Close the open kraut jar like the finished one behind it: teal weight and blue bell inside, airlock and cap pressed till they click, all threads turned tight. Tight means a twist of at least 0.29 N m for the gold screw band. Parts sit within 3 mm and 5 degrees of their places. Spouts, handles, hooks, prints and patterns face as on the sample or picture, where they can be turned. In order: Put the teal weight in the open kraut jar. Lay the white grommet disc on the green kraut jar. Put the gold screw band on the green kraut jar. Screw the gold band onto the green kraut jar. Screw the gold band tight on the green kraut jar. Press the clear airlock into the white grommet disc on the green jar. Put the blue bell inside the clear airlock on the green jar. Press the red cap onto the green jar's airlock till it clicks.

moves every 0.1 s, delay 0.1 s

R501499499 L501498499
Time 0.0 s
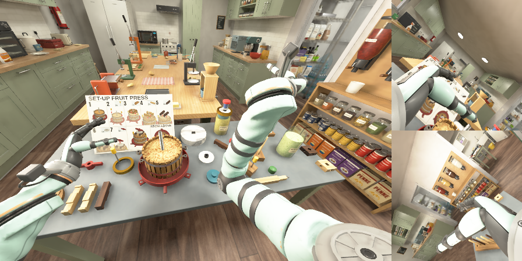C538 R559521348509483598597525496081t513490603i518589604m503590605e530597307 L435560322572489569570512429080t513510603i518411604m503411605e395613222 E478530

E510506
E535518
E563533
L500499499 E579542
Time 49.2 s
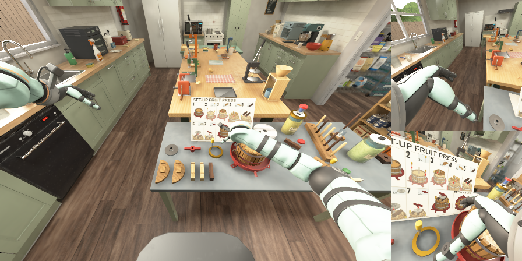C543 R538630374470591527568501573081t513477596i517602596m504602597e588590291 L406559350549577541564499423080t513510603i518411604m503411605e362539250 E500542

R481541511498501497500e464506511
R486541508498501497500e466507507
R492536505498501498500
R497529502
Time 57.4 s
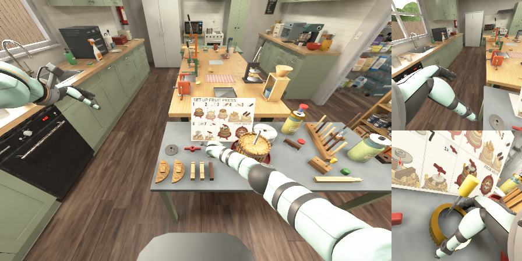C543 R526670382484597521570496571081t513483600i518590604m504588604e548595296 L407559350550577541564499423080t513510603i518411604m503411605e362539250 E500542

Rm500493501
Ri500501500
hold
Rt500502501m499499500
Rt500508503i500496501m499497501
Rt500513504i500492502m499495501
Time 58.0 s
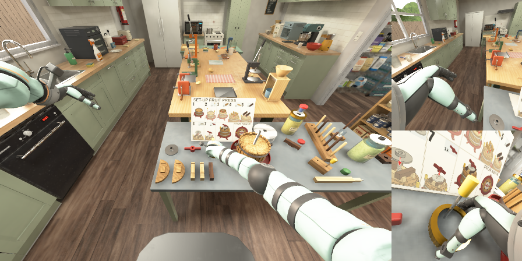C543 R526670382484597521570496571081t512484600i518590604m504586605e548595296 L407559350550577541564499423080t513510603i518411604m503411605e362539250 E500542

Rt500513504i500492502m500494501
Ri500492503m500491501
Rm500490500
hold
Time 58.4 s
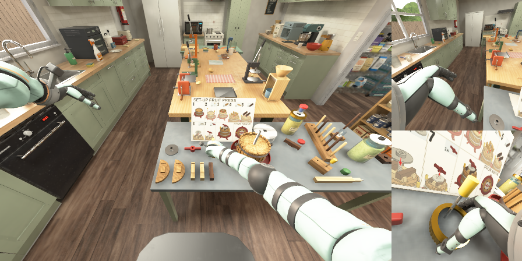C543 R526670382484597521570496571081t513487602i518589604m504587605e548595297 L407559350550577541564499423080t513510603i518411604m503411605e363539250 E500542

Ri499491502
R501499499
R501495499
R501491499t498510502m501491501
R501488499
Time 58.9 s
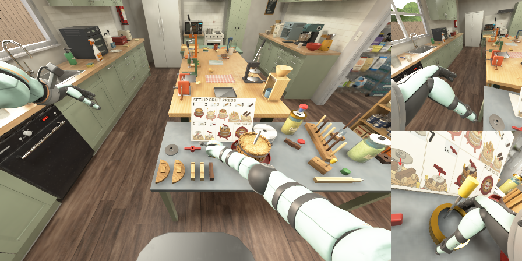C543 R526669382484597521570496571081t513487602i518588604m503586605e550595296 L407559350550577541564499423080t513510603i518411604m503411605e363539250 E500542

R501487499
R501487498t497508501e509496503
R501490498
hold
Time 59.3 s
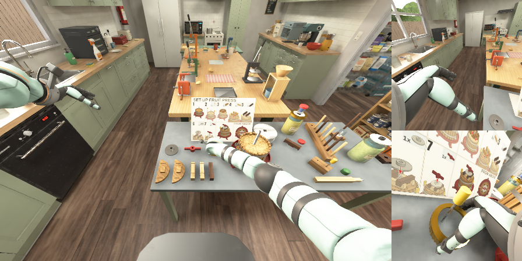C543 R526665382484597521570496571081t513488602i518589604m504587605e553595297 L407559349550577541564499423080t513510603i518411604m503411605e362538250 E500542

hold
R501498499
hold
R501496499
R500490499
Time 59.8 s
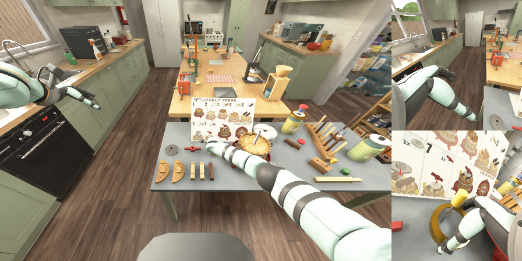C543 R526664382484597521570496571081t512488602i518589604m504587605e555594297 L407559350550577541564499423080t513510603i518411604m503411605e362539250 E500542

R500484500
R499481501
R497479503
R495478503t499506502i499491503m501489501
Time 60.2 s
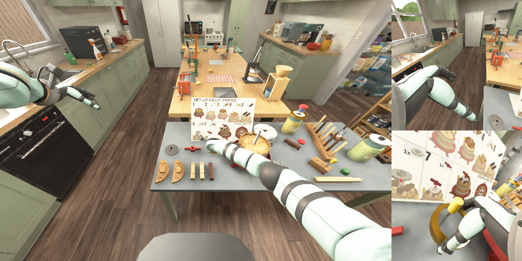C543 R526659382484597521570496571081t512488602i518589604m504587605e557594298 L407559350550577541564499423080t513510603i518411604m503411605e362539250 E500542

R496477502
R499476501
R501474500t500509502m500492500
R501472499i499494501e510492504
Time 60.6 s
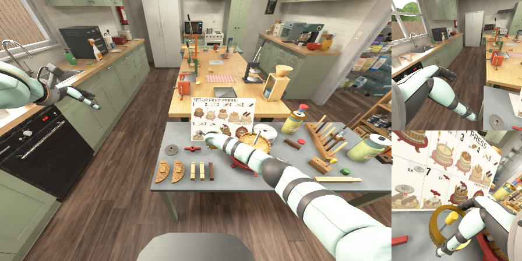C543 R524648384484597521570496571081t511485601i518587605m504585606e560591299 L407559350550577541564499423080t513510603i518411604m503411605e363539250 E500542

R502470498500499500500e511491505
R501468497500497500500e513492503
R502469495500493500500i499492502m501490500
R503476493500487500500
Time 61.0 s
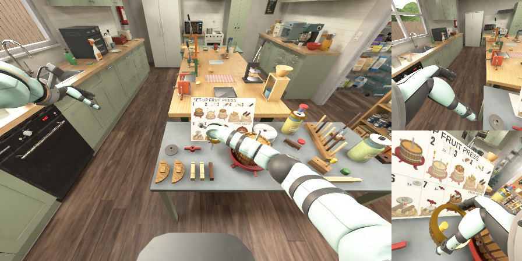C543 R524635383483597520567496574081t513487602i517588604m503587605e567587300 L406559349550577541564499423080t513510603i518411604m503411605e362538250 E500542

R503483490500483500500
R503489489500482500500
R504492489500482500500
R504494490500481501500
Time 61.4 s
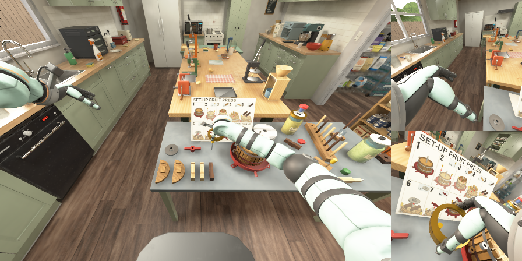C543 R524629379479597516547496588081t513487602i517588604m504586605e578586298 L406559349550577541564499423080t513510603i518411604m503411605e362538250 E500542

R503495490500481501500
R502495490500482500500
R503495491500482500500e518490496
R503496491499481501500
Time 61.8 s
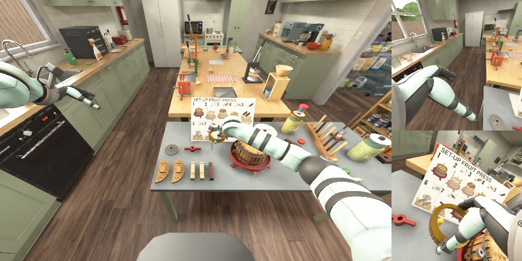C543 R525627375476597510524496597081t513487602i517588604m504586605e584585296 L406559350550577541564499423080t513510603i518411604m503411605e362538250 E500542

R503496491499481501500
R502496491500481500500t497507501i500491502m501490501
R502495491500481500500
R503495492500482500500
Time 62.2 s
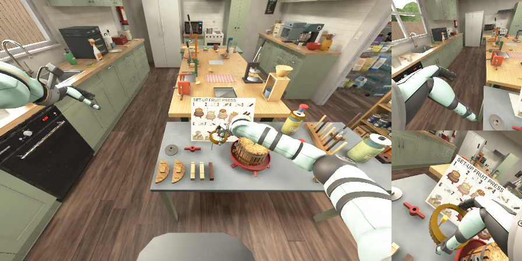C543 R526626372474597502495496600081t513487602i517588604m504586605e591581294 L406559350550577541564499423080t513510603i518411604m503411605e362538250 E500542

R503496491500482501500
R502496491500481501500
R502495491500481500500
R502495491500481500500
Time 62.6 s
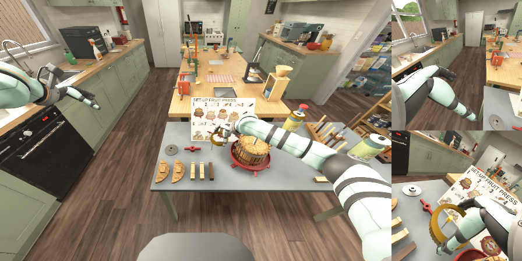C543 R527625368474596494464496593081t512487602i518588604m504587605e596577293 L406559350550577541564499423080t513510603i518411604m503411605e362538250 E500542

R502496491500481500500
R502495491500481500500
R502495491500481500500t500507502m501489501
R502495491500482500500
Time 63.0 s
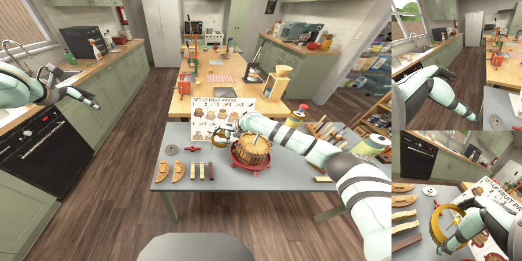C543 R527623364477597487439496579081t511487602i518588604m504587605e596576293 L406559350550577541564499423080t513510603i518411604m503411605e362538250 E500542

R502496491500482500500
R501496491500481500500
R501496491500481500500
R502496491500481500500
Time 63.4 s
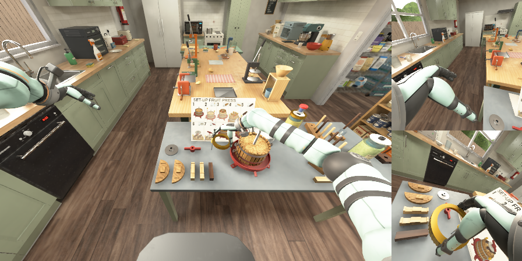C543 R528622360482597481419496559081t512486601i518587604m504586606e594577294 L406559350549577541564499423080t513510603i518411604m503411605e362538250 E500542

R502495491500481500500
R502496490500482500500
R502496490500482500500
R501495491500482500500
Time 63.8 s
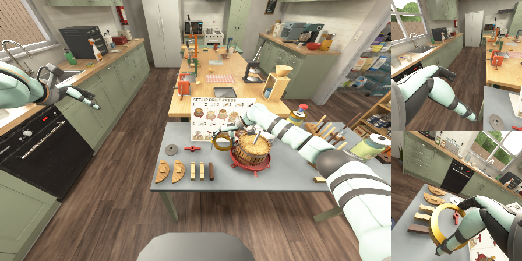C543 R529621357487597478407496537081t512486602i518587604m504586606e591577296 L406559350549577541564499423080t513510603i518411604m503411605e362538250 E500542

R501495491500482500500
R502496491500481499500
R502496490500481499500
R502495490500482500500
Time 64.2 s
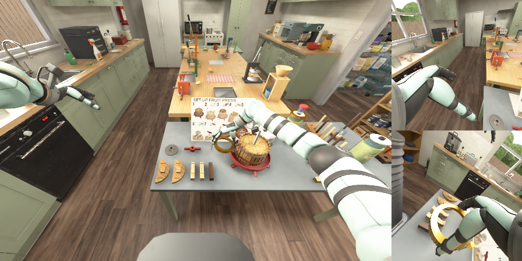C543 R529619353494597475400496509081t512486602i518587604m504586606e587576299 L406559350549577541564499423080t513510603i518411604m503411605e362538250 E500542

R501495490500482500500
R502495488499481500500
R502495487499481500500
R502494486500482500500
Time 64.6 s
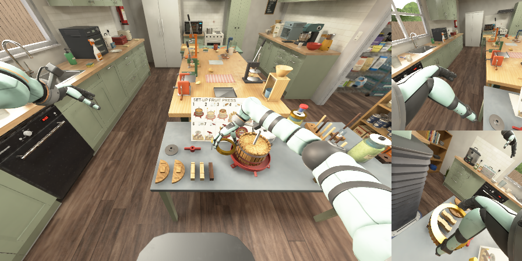C543 R530618348502596474403496477081t512486602i518587604m504586606e582573302 L406559349549577541564499423080t513510603i518411604m503411605e362538250 E500542

R503494485500484499500
R504494484500486499500
R504493483500489500500
R503493484500493500500
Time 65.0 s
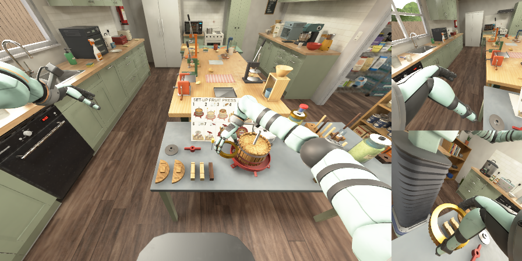C543 R531616342508597475411496455081t512486602i518587604m504586606e583572302 L406559349550577541564499423080t513510603i518411604m503411605e362538250 E500542

R502495487500496500500
R502497493
hold
hold
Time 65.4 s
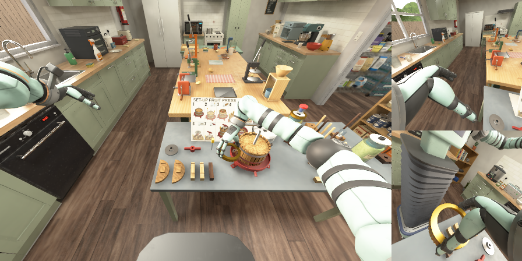C543 R532614338510597476413497450081t512486602i518587604m504586606e585572301 L406559350549577541564499423080t513510603i518411604m503411605e362538250 E500542

hold
hold
B501496500
B501491500
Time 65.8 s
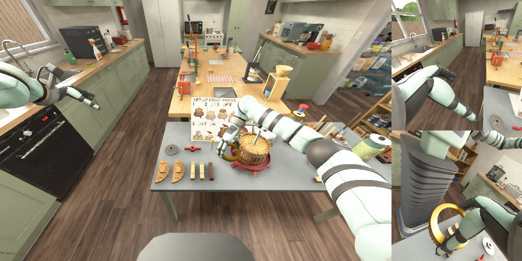C543 R532614338510597476413496450081t512486602i518587604m504586606e585572301 L406559349550577541564499423080t513510603i518411604m503411605e362538250 E500542

B502485500
B503480500
B504474500
B505469500
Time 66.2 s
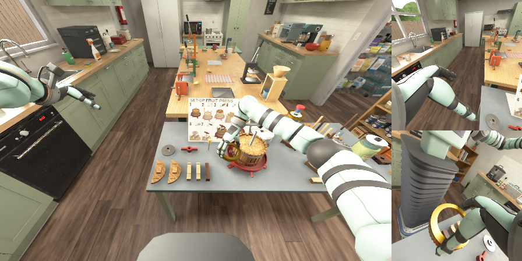C543 R533614338510597476413496451081t512486602i518587604m504586606e585572301 L407559350550576541564499423080t513510603i518411604m503411605e362539250 E500542

B505465500
B506461500
B507456500
B508452500
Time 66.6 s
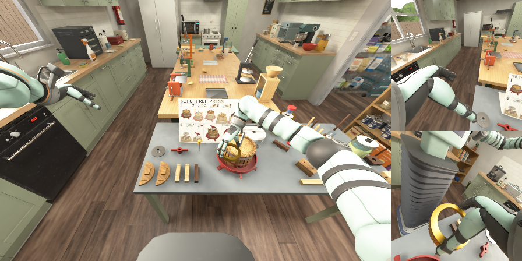C543 R532614338510597476413496451081t512486602i518587604m504586606e583572301 L407559350550577541564499423080t513510603i518411604m503411605e361539250 E500542

B508447500
B508444500
B509441500
B510438500
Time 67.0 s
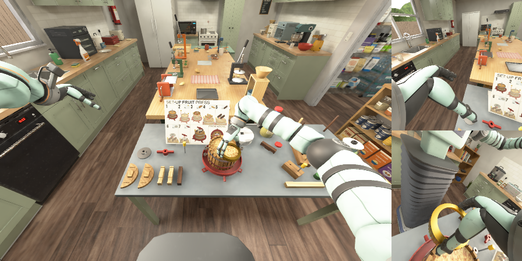C543 R532614338510597476413496451081t512486602i518587604m504586606e582572301 L407559350550577541564499423080t513510603i518411604m503411605e360539250 E500542

B510435500
B510433500
B510431500
B511430500
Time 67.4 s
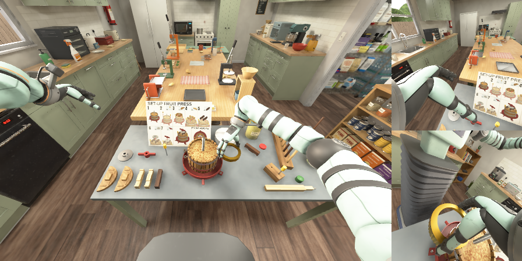C543 R532614338510597476413496451081t512486602i518587604m504586606e585572301 L407559350550577541564499423080t513510603i518411604m503411605e363539250 E500542

B511428500
B511428500
B511427500
B511428500
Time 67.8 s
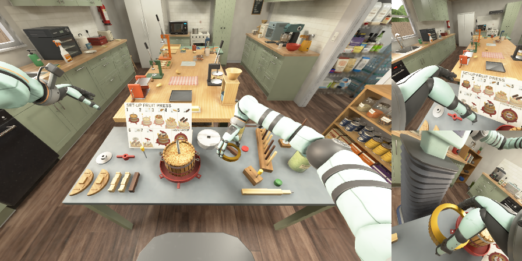C543 R532614338510597476413496451081t512486602i518587604m504586606e581572301 L406559350549577541564499423080t513510603i518411604m503411605e358538249 E500542

B511428501
B511430501
Rt500509502m500491500 B511431500
B510432499
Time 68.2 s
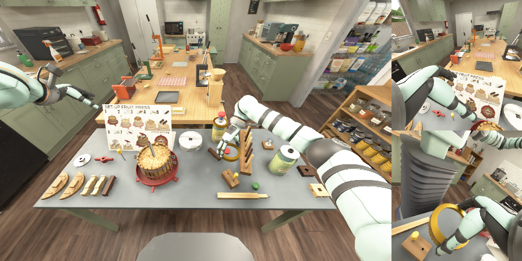C543 R532614338510597476413496451081t513486602i518587604m504586606e585572301 L406559349549577541564500423080t513510603i518411604m503411605e362538250 E500542

B510434500
B509437500
B509440500
B509443500
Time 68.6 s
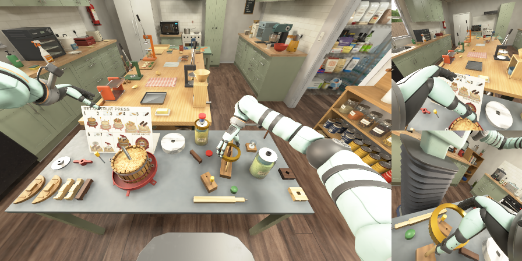C543 R531614338510597476413496451081t513487602i518588604m504586605e581572301 L406559349549577541564500423080t513510603i518411604m503411605e358538249 E500542

B508447500
B507451500
B507455500
B507459500
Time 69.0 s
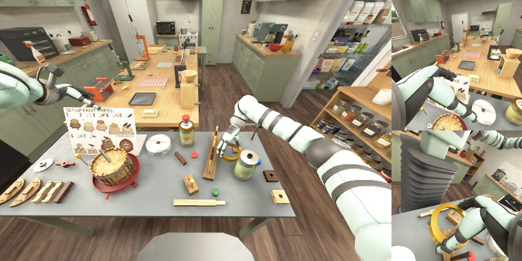C543 R532614338510597476413496451081t513487602i518588604m504586605e584572301 L406559349549577541564500423080t513510603i518411604m503411605e362538250 E500542

B506464500
B505468500
B504473500
Rt498508502m500490501 B503479500
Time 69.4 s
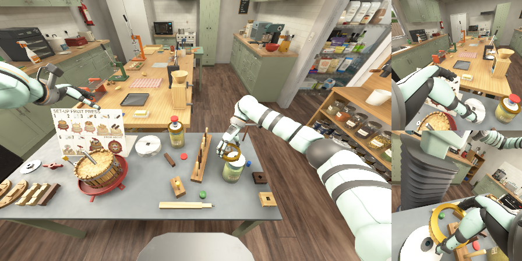C543 R531614338509597476413496451081t513487602i518588604m504586605e584572301 L406559349549577541564500423080t513510603i518411604m503411605e361538249 E500542

B502484500
B501489500
hold
hold
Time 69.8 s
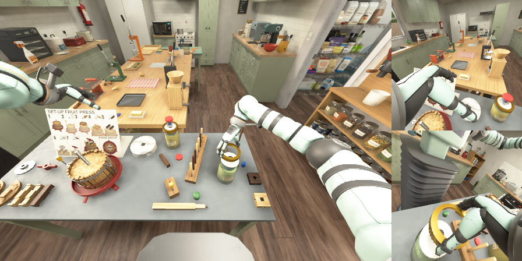C543 R531614338509597476413496451081t513486602i518587604m504586606e584572301 L406559349549577541564500423080t513510603i518411604m503411605e361538250 E500542

hold
hold
hold
hold
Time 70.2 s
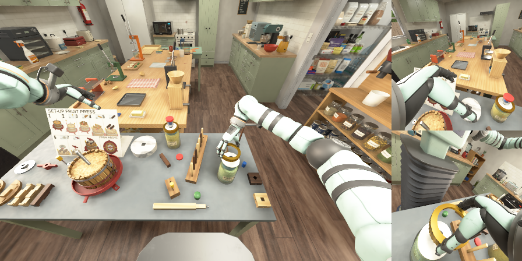C543 R532614338510597476413496451081t513486602i518587604m504586606e585572301 L406559350550577541564499423080t513510603i518411604m503411605e363538250 E500542

R503499499
R504502499
R505506499
R507510499
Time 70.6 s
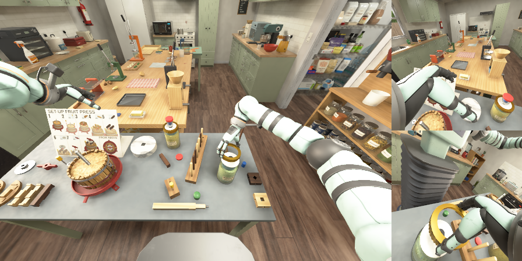C543 R532615338510597476413496451081t513486602i518587604m504586606e585572301 L406559349549577541564499423080t513510603i518411604m503411605e362538250 E500542

R508512499501500500500
R508510499
R507507499
R504503499
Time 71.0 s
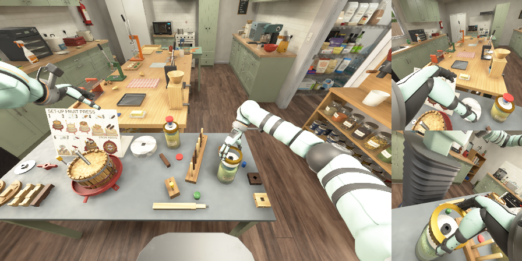C543 R536621338510597476413497451081t513486602i518587604m504586606e586575300 L406559350550577541564499423080t513510603i518411604m503411605e362538250 E500542

hold
hold
R500500499501500502500
R500503500502500504500
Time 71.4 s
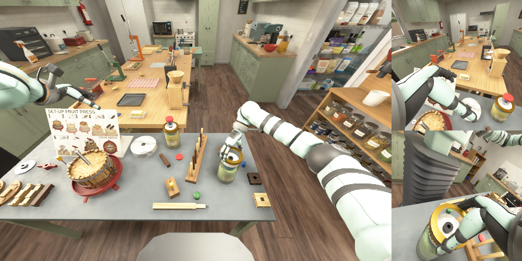C543 R536621338509597477413496451081t513486602i518587604m504586606e586575300 L406559350549577541564499423080t513510603i518411604m503411605e362538250 E500542

R500507499502500505500
R500510498502500506500
R500510499
R501509499
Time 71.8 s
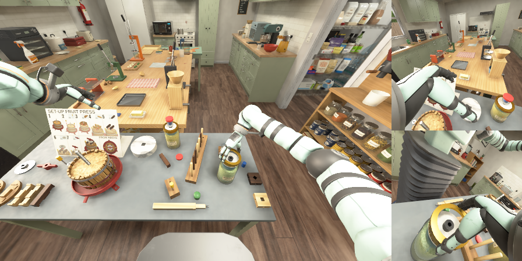C543 R535625338502598479414491450081t513486602i518587604m504586606e587579298 L406559350549577541564499423080t513510603i518411604m503411605e362538250 E500542

R501507499
R501507499
hold
R501502498500500501500
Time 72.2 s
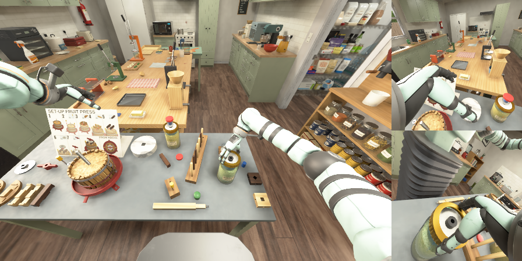C543 R536628339502598480414492450081t512486602i518588604m504586606e586581298 L406559350550577541564499423080t513510603i518411604m503411605e362539250 E500542

hold
hold
R501501499499508501500
R501501499499517501500
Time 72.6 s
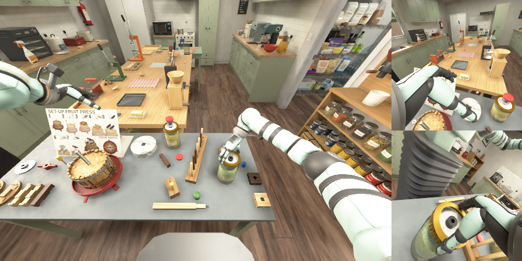C543 R535629339501598480411491454081t512487602i518588604m504586606e587581297 L406559350550577541564499423080t513510603i518411604m503411605e362539250 E500542

R502502499500526501500
R503502498500534501500
R503501498500542501500
R503501498500547501500
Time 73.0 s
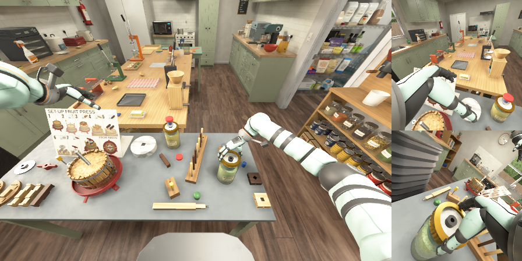C543 R535629339494598481401492493081t511487602i518588604m504586606e594584290 L406559349550577541564499423080t513510603i518411604m503411605e362538250 E500542

R503500498500549501500
R502500499500550501500
R502501498500550501500e519505471
R502501497500549501500
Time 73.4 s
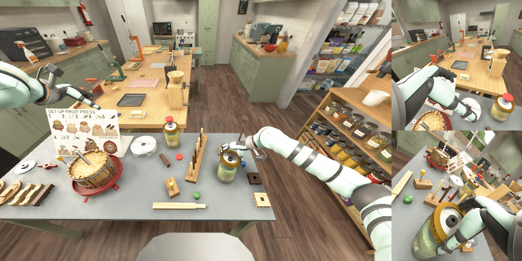C543 R536629340483598490422493562081t512487602i518588604m504586606e608586276 L406559350550577541564499423080t513510603i518411604m503411605e362539250 E500542

R501501497501549501500i499490503m501490500e497524479
R501501498501550501500
R501501498501550501500
R501501498502549500500
